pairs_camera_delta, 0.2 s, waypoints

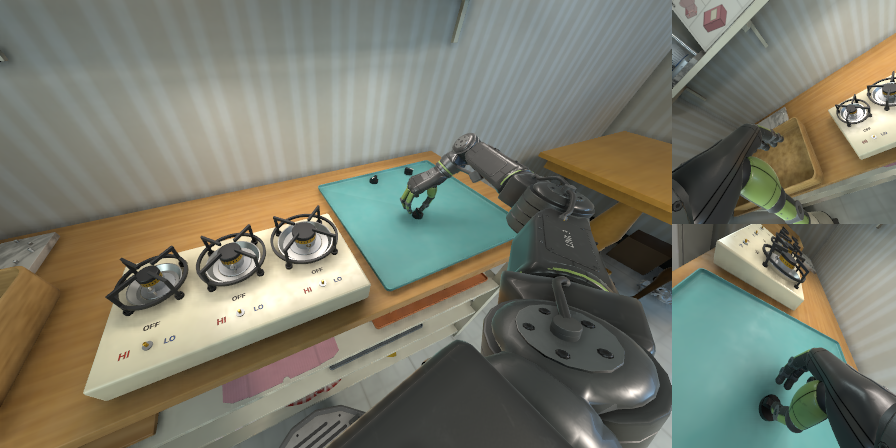R 261 -51 735, 0 73 68, -100 4 -4, 24, tips 14 27 124, 24 66 125, 6 66 125, -10 40 66, -21 39 60. L -478 84 17, 0 73 68, 52 58 -62, 96, tips 15 12 123, 21 -106 124, 4 -106 125, -13 -107 122, -28 -104 102. Base. Head -32 43. Camera 1362, 0 -73 -68

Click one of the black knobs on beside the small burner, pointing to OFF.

R: position x=+2 y=+4 z=+4 rotation rx=-0.2 ry=+0.1 rz=-0.1 grip=+14 thumb thumb_x=+1 thumb_y=-14 thumb_z=+2 index index_x=+0 index_y=+0 index_z=+0 middle middle_x=+0 middle_y=+0 middle_z=+0 little little_x=+1 little_y=+0 little_z=-1 | L: position x=+1 y=-1 z=+1 rotation rx=-0.2 ry=-0.1 rz=+0.1 | base forward=+0 left=+0 turn_left=+0.0
